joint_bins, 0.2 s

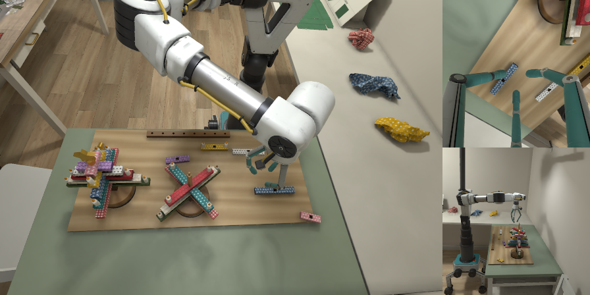R joints 105 30 -104 84 -79 84 43, 573 -75 162, 0 0 -100, -99 -15 0, 42, tips 0 -28 199, 24 14 199, -24 14 199. Torso joints 334. Base. Camera 823 -270 740, -51 11 -85, 6 99 9

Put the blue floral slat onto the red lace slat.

116 112 124 120 122 118 152 61 128 128 128 128 128 128 128 128 128 128 128 128 128
